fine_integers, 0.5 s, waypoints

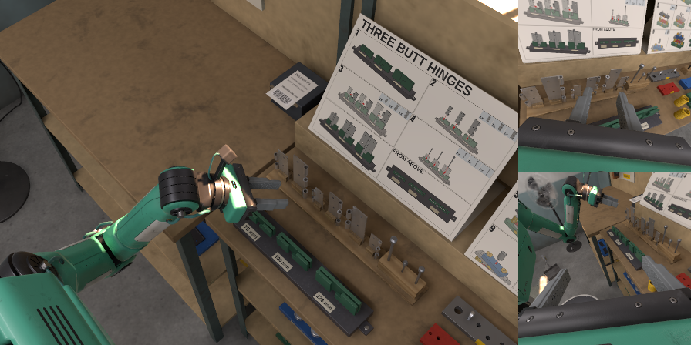R 374 -251 315, 22 90 -38, 96 -26 -5, 110. L 556 176 226, 80 -37 -47, -39 -92 5, 38. Base. Camera 174 -311 1227, 32 46 -83, 77 -64 -5
37412,-25117,31528,-17277,-12829,-11072,11000,55627,17605,22566,24575,-4665,14560,3756,0,0,0

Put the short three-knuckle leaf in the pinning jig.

37392,-25238,31514,-17263,-12821,-11083,11000,61902,2778,16375,28245,-19,13285,3756,-6,-8,-3
